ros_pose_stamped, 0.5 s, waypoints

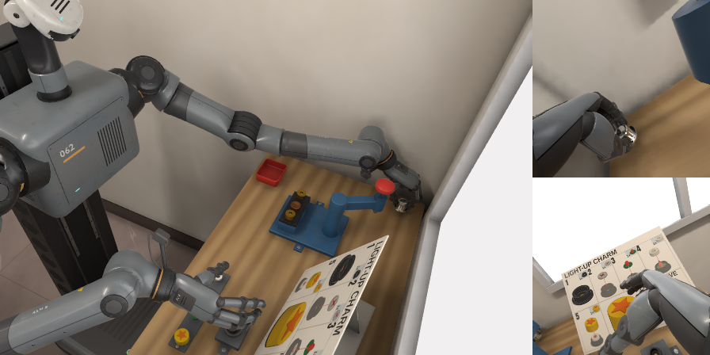R 558 -79 183, 39 80 -45, 91 -42 4, 96, tips 17 -13 122, 29 106 124, 6 107 125, -18 107 121. L 782 474 39, 17 4 -98, -97 -15 -18, 20, tips 17 -30 123, 25 -67 124, 6 -66 124, -13 -40 61. Base. Camera 768 -454 932, -30 64 -71, 88 48 6
right_pose: {position: {x: 0.5579, y: -0.0791, z: 0.1834}, orientation: {x: -0.713, y: -0.466, z: -0.449, w: 0.269}}
right_gripper: {position: 0.0960}
right_thumb: {thumb_x: 0.0168, thumb_y: -0.0127, thumb_z: 0.1219}
right_index: {index_x: 0.0291, index_y: 0.1059, index_z: 0.1235}
right_middle: {middle_x: 0.0056, middle_y: 0.1070, middle_z: 0.1246}
right_ring: {ring_x: -0.0180, ring_y: 0.1068, ring_z: 0.1211}
left_pose: {position: {x: 0.7816, y: 0.4739, z: 0.0391}, orientation: {x: -0.756, y: 0.648, z: -0.054, w: 0.071}}
left_gripper: {position: 0.0202}
left_thumb: {thumb_x: 0.0171, thumb_y: -0.0298, thumb_z: 0.1231}
left_index: {index_x: 0.0254, index_y: -0.0673, index_z: 0.1240}
left_middle: {middle_x: 0.0056, middle_y: -0.0656, middle_z: 0.1238}
left_ring: {ring_x: -0.0132, ring_y: -0.0403, ring_z: 0.0609}
base: {forward: 0.0000, left: 0.0000, turn_left: 0.000}

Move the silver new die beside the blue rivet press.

right_pose: {position: {x: 0.5572, y: -0.0794, z: 0.1839}, orientation: {x: -0.713, y: -0.466, z: -0.450, w: 0.269}}
left_pose: {position: {x: 0.6970, y: 0.4619, z: 0.0791}, orientation: {x: -0.756, y: 0.648, z: -0.055, w: 0.071}}
left_gripper: {position: 0.0054}
left_thumb: {thumb_x: 0.0181, thumb_y: -0.0463, thumb_z: 0.1176}
left_index: {index_x: 0.0245, index_y: -0.0596, index_z: 0.1222}
left_middle: {middle_x: 0.0056, middle_y: -0.0582, middle_z: 0.1217}
left_ring: {ring_x: -0.0133, ring_y: -0.0414, ring_z: 0.0572}
